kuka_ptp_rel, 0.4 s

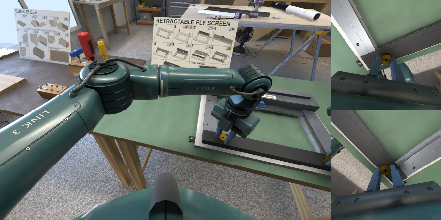R joints 67 102 -75 116 -89 81 -35, 302 -480 52, 1 0 -100, 75 -66 0, 25. L joints 89 -19 -94 66 -89 87 34, 378 -186 54, 0 1 -100, -79 -62 0, 25. Torso joints 369. Base. Head 0 45. Camera 110 1 440, 71 0 -70, 0 -100 0

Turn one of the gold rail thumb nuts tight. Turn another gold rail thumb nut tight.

R: PTP_REL {A1 -2.42, A2 0.09, A3 2.00, A4 0.08, A5 0.09, A6 -0.40, A7 47.89}
R: GRIP(19.7)
L: PTP_REL {A1 0.01, A2 0.32, A3 -0.02, A4 0.59, A5 -0.11, A6 -0.27, A7 -47.64}
L: GRIP(19.4)
